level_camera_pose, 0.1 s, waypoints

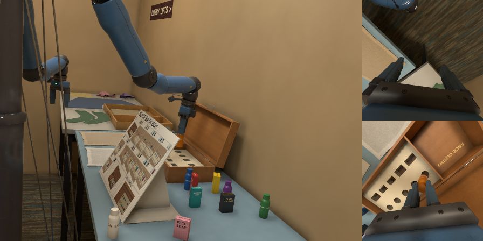R 45 379 1598, -11 99 2, 24 1 97, 20. L -616 363 1850, 0 100 0, -86 0 51, 94. Base. Camera 1344, 2 20 98, 99 -11 0
R511595649489599502524501597020 L346591713500600500414500551094 B500500500

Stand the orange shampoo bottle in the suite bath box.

R511600652489599502524501597017 L346591712
